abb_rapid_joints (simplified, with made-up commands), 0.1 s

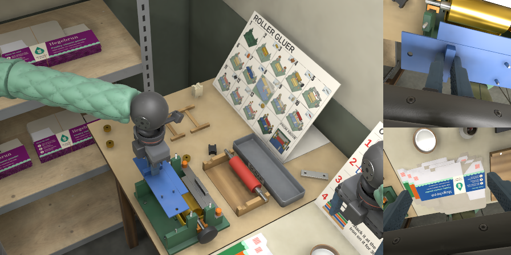R joints 98 28 -85 100 -82 97 -107, 751 2 303, 0 0 -100, 0 -100 0, 110. L joints 90 86 -89 134 90 -91 48, 514 440 168, 0 1 -100, 0 -100 -1, 12. Torso joints 628. Base. Camera 226 -247 1103, 35 59 -73, 87 -49 1
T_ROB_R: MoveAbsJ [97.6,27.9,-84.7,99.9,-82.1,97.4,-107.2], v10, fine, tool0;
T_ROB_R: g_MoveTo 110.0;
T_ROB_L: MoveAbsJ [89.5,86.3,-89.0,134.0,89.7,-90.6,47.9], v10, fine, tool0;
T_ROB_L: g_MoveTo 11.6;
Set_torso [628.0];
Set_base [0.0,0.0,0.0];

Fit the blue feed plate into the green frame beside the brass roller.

T_ROB_R: MoveAbsJ [97.6,27.9,-84.7,99.8,-82.1,97.4,-107.2], v10, fine, tool0;
T_ROB_L: MoveAbsJ [85.8,86.2,-90.7,135.2,86.1,-86.7,49.0], v300, fine, tool0;
T_ROB_L: g_MoveTo 0.0;
